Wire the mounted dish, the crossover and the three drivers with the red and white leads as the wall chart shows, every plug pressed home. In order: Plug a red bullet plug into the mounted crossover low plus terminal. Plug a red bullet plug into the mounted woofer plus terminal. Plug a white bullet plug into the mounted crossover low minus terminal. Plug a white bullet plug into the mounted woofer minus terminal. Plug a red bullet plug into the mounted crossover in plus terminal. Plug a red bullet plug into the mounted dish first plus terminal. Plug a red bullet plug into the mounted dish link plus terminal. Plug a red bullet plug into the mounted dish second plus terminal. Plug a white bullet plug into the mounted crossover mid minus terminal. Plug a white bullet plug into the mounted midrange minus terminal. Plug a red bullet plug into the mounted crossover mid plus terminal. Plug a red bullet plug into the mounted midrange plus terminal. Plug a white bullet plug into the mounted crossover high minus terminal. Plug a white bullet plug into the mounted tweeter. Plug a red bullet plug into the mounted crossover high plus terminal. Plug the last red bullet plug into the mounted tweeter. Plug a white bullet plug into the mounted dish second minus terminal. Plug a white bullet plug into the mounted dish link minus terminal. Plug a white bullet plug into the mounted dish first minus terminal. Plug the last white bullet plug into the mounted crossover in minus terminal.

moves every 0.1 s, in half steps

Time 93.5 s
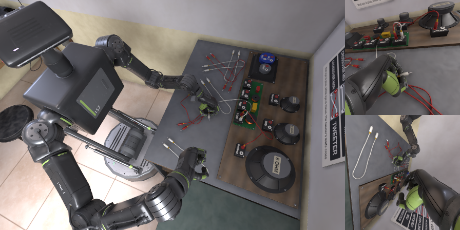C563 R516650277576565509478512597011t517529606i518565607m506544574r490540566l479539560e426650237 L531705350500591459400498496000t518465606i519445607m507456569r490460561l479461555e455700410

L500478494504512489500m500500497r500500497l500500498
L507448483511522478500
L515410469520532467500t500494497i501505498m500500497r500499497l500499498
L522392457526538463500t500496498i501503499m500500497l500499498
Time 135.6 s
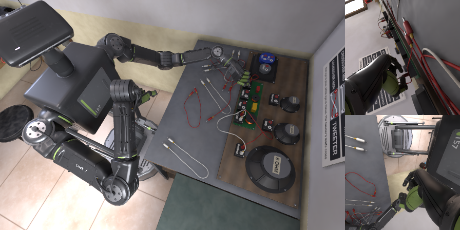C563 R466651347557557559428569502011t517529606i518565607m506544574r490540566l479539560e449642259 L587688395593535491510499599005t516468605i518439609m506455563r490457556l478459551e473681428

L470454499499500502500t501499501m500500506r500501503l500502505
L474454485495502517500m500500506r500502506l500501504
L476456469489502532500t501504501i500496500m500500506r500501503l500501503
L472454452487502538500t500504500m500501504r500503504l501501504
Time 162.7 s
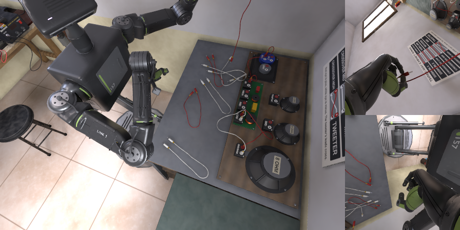C563 R477651375557557559428569503011t517529606i518565607m506544574r490540566l479539560e459642287 L564578416597507477523500597000t518465607i520444608m507455563r490457556l478458551e500638467

Lt500496498i499504497m499500500
Li500504498m500500501r500500501l501500501
hold
hold
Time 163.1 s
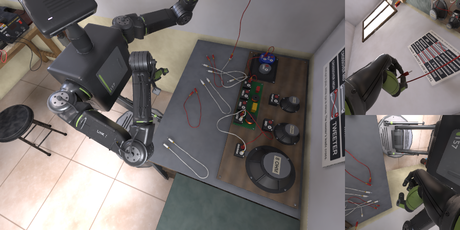C563 R477651375557557559428569503011t517529606i518565607m506544574r490540566l479539560e459642287 L564578416597507477523500597001t518465607i519444608m506455564r490457557l479458552e500639467

hold
hold
hold
L497496497
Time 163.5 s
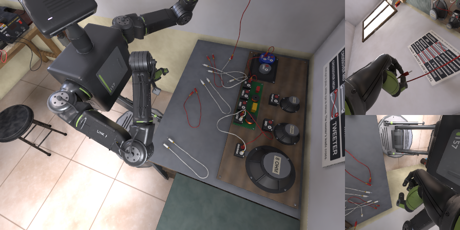C563 R477651375557557559428569503011t517529606i518565607m506544574r490540566l479539560e459642287 L564578416597507477523500597001t518465607i519444608m507455564r490457557l479458552e500639467

hold
L491502479
L481512445
L471522406
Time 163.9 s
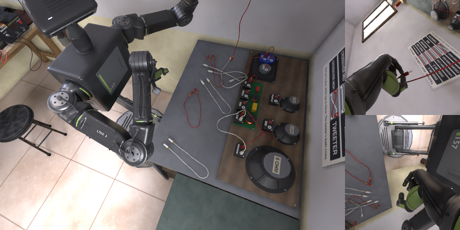C563 R477651375557557559428569503011t517529606i518565607m506544574r490540566l479539560e459642287 L562580408597507477523500597001t518465607i519444608m507455564r490457557l479458552e500640466

L461530377e520522450
L457534366e522522440
L461532372500502500500e521522433
L474528425i501505497l500501500e509518463
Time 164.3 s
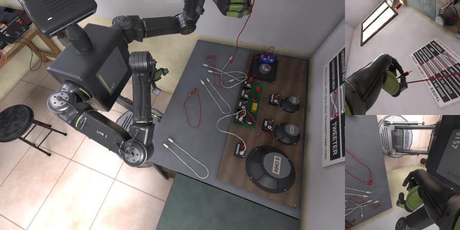C563 R477650375557557559428569503011t517529606i518565607m506544574r490540566l479539560e459642287 L555587382597507477524500597001t518465607i519444608m507455564r490457557l479458552e505644454

L494530498499500504500i501504497
L512530556495500507500i501505497
L519528581494500509500i501504497
L522530584495500507500
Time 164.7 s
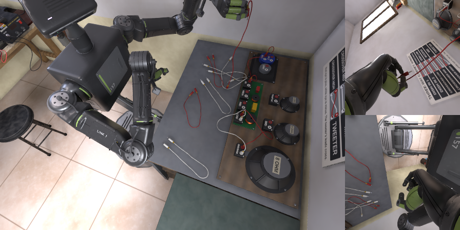C563 R477651375557557559428569503011t517529606i518565607m506544574r490540566l479539560e460642287 L558594393597511477523504597001t518465607i519444607m507455564r490457557l478459552e501649460

L521532582496502505500
L519536581497502503500e462534547
L520538579497502501500
L519546575
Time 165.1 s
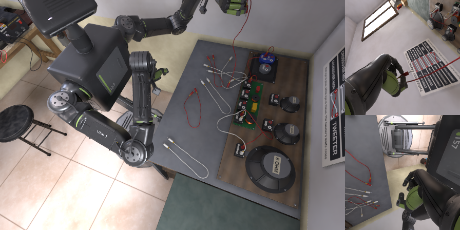C563 R477651375557557559428569503011t517529606i518565607m506544574r490540566l479539560e459642287 L563603411596512475525507597001t518465607i519444607m507455564r490457557l478459552e493656471

L517552570501500496500
L516562562507498492500
L513572553511496489500i501505497
L524578531506500491500t500494498i501506497r500500499l500499500
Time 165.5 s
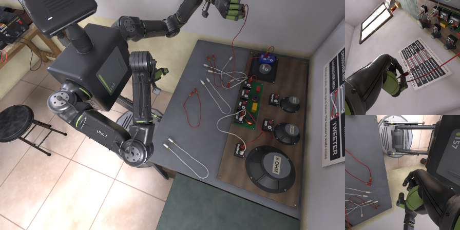C563 R477651375557557559428569503011t517529606i518565607m506544574r490540566l479539560e459642287 L566617424597507476524501597001t518465607i519444607m507455564r490457557l478459552e483665477

L550586503495504496500t501495498i501505497m500500499
L578584484493504501500t500496499
L597572474499502508500t500496498
L601560474506500511500m500500501
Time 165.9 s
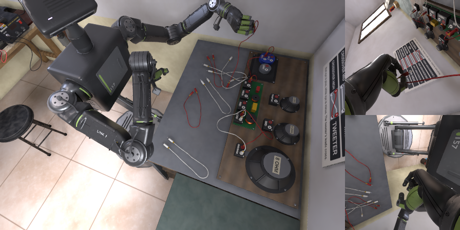C563 R477651375557557559428569503011t517529606i518565607m506544574r490540566l479539560e459642287 L584634420596509473527505596001t518465607i519444607m507455563r490457556l478458552e485672469

L600562476509498515500t501495497
L595568478510494517500t501494497i501506497m499500500
L590576480512490518500t501493497i501507496m500500499l501500499
L581584485511486520500t500492496i501508496
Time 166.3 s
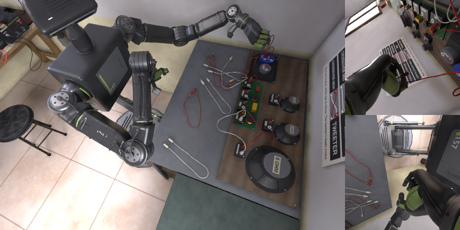C563 R477651375557557559428569503011t517529606i518565607m506544574r490540566l479539560e459642287 L605651416595523478523501597001t518465607i519445607m506455563r490457556l478458551e496665457

L572592488509484525500t501491495i502508495
L554582489507484525500i502508495
L533556494505484519500
L516530498501488513500t500491496
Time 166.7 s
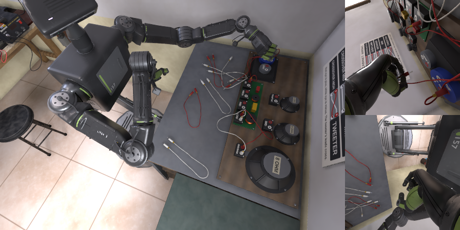C563 R477651375557557559428569503011t517529606i518565607m506544574r490540566l479539560e459642287 L616668414592539489512500599000t518465607i520445607m506455563r490457556l478458551e502659447

L504510500500494506500
L498502499501498503500t500492497i500507496
L498498499t500495498i499505497
Lt501496498i500504498
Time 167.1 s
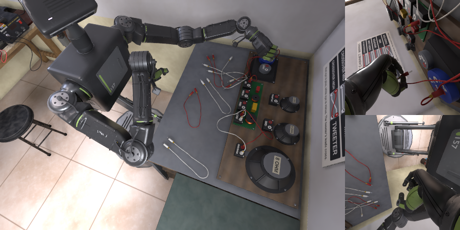C563 R477651375557557559428569503011t517529606i518565607m506544574r490540566l479539560e460642287 L616669414591541490511500599001t517465607i519445607m507455563r490457556l478458551e503658446

Lm500500501l500500501
Lr500500501
Lt500496498
hold
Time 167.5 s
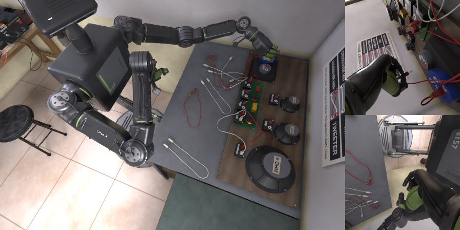C563 R477651375557557559428569503011t517529606i518565607m506544574r490540566l479539560e459642287 L616669414591541490511500599001t518465607i519445607m506455564r490457557l478458552e503658446

hold
hold
hold
hold
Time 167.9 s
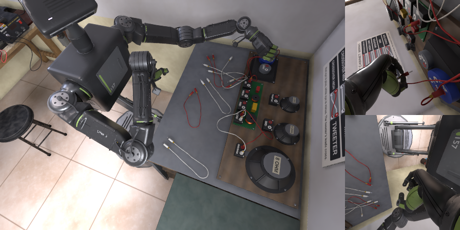C563 R477651375557557559428569503011t517529606i518565607m506544574r490540566l479539560e459642287 L616669414591541490511500599001t518465607i519445607m506455564r490457557l478458552e503658446

L498494499
hold
L496496499
hold
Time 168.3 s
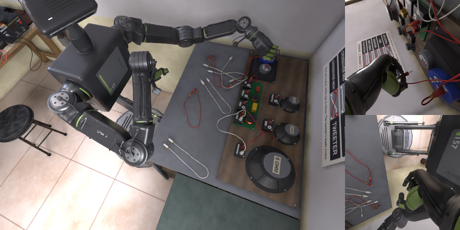C563 R477651375557557559428569503011t517529606i518565607m506544574r490540566l479539560e459642287 L616669414591541490511500599001t518465607i519445607m506455564r490457557l478458552e503658446

L496500499501500498500
L493510497503500488500
L490522494505500478500
L490532494505500483500l501501500
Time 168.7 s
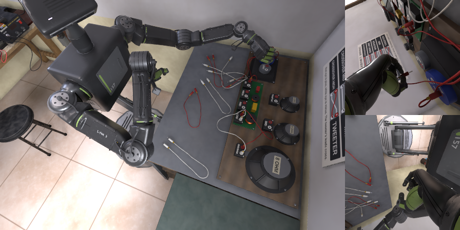C563 R477651375557557559428569503011t517529606i518565607m506544574r490540566l479539560e459642287 L615672414594532491510497599001t518465607i519445607m506455564r490457557l478458552e501663447

L491532494
L496524494
L500518494
L500510496
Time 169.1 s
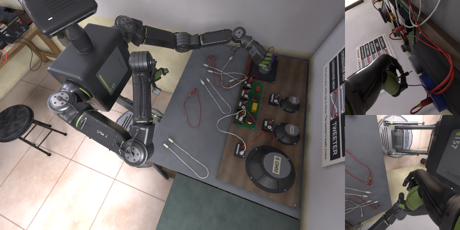C563 R477651375557557559428569503011t517529606i518565607m506544574r490540566l479539560e459642287 L615678413595531491510496599001t518465607i519445607m506455564r490457557l479459552e499666446

L499508497
L498508499
L498506499
L496502500
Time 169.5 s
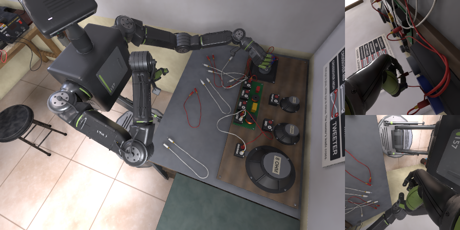C563 R477651375557557559428569503011t517529606i518565607m506544574r490540566l479539560e459642287 L616680413595530491510496599001t517465607i519445608m506455564r490457557l479459552e499666445

L496502500
Lt501495498i501505497
Lt501494497i501506496r500500499l500499500
Lt501493497i501507496m500500499l500499499
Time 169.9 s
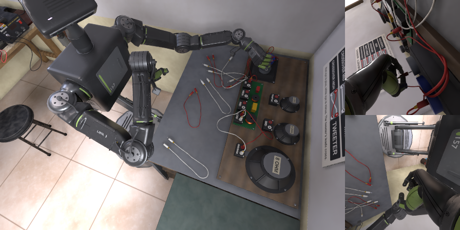C563 R477651375557557559428569503011t517529606i518565607m506544574r490540566l479539560e459642287 L615680413595530491510496599001t517465607i519445607m506455564r490457557l478458552e499667445

Lt501492496i501508495
Lt502491496
L496496499
L496486499
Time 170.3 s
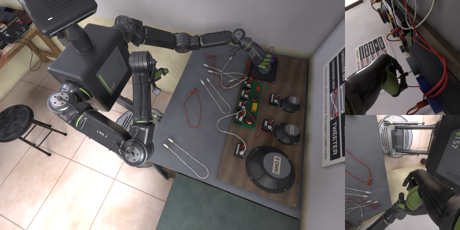C563 R477651375557557559428569503011t517529606i518565607m506544574r490540566l479539560e460642287 L615680413595531491510496599001t517465607i519445607m507455563r490457556l478458551e499667445

L496480500t502493497i502506496
L495482502t501496498i501504498
L493492501
L496496500m500500501l500500501
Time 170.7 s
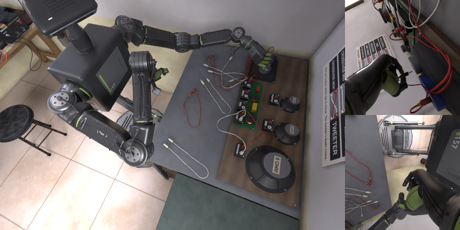C563 R477651375557557559428569503011t517529606i518565607m506544574r490540566l479539560e460642287 L615678413595531491510496599001t517465607i519445608m507455563r490457556l478458551e499667446

Lr500500501
hold
L496496499
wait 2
L498498499
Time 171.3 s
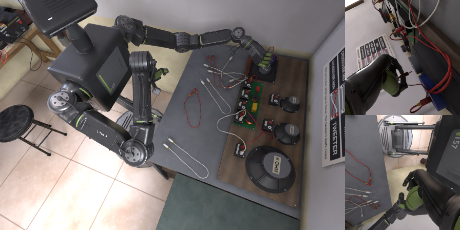C563 R477651375557557559428569503011t517529606i518565607m506544574r490540566l479539560e459642287 L615678413595531491510496599001t517465607i519445608m506455564r490457557l478458552e499667446

L499500497
L497504497
L496506499
L496508499
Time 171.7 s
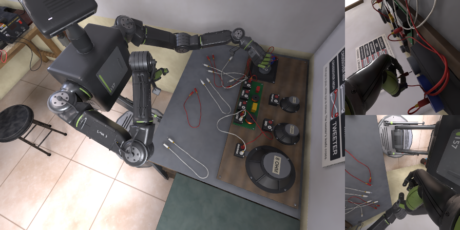C563 R477651375557557559428569503011t517529606i518565607m506544574r490540566l479539560e459642287 L615679413595531491510496599001t517465607i519445608m506455564r490457557l478458552e499667446

L496506499
L496504499
Li501504497l501501500
Lt501495498i501505497
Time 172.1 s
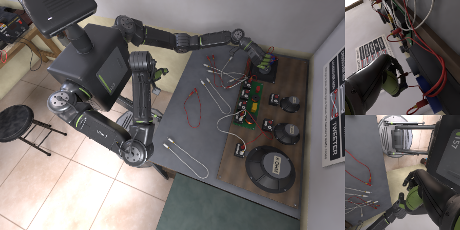C563 R477651375557557559428569503011t517529606i518565607m506544574r490540566l479539560e459642287 L615680413595530491510496599001t517465607i519445607m506455564r490457557l478459552e498668446

L498500499t502494497i501506496r499500499
Lt502493497i501507496m500500499l500499499
Lt502492496
L498496499t502491496i501508495
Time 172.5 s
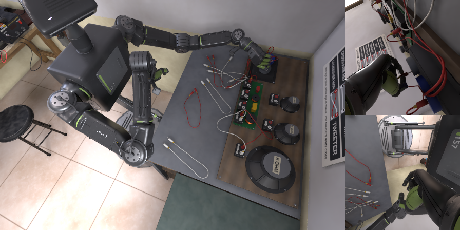C563 R477651375557557559428569503011t517529606i518565607m506544574r490540566l479539560e459642287 L615680413595530491510496599001t517465607i519445607m507455563r489457556l478458551e499668445

L496488499
L496480500t502492496
L493484501t501495497i501505497r500499499
L493492501t501496498i501504498
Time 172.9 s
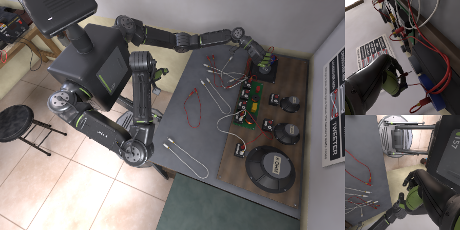C563 R477651375557557559428569503011t517529606i518565607m506544574r490540566l479539560e460642287 L614678414595531491510496599001t518466607i519445607m507455563r490457556l478458551e498667446

Lm500500501r500500501
Ll501501501
hold
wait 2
L498498499
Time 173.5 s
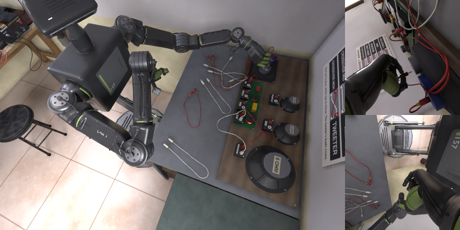C563 R477651375557557559428569503011t517529606i518565607m506544574r490540566l479539560e459642287 L614678414595531491510496599001t518466607i519445607m507455564r490457557l479459552e498668447

L498502499
L498506499
L496508500
L496508499
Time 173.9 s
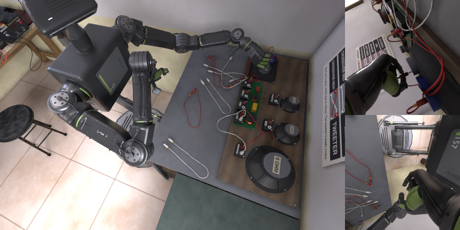C563 R477651375557557559428569503011t517529606i518565607m506544574r490540566l479539560e459642287 L614680414595531491510496599001t518466607i519445607m506455564r490457557l479459552e498668446

L496504499
hold
hold
hold
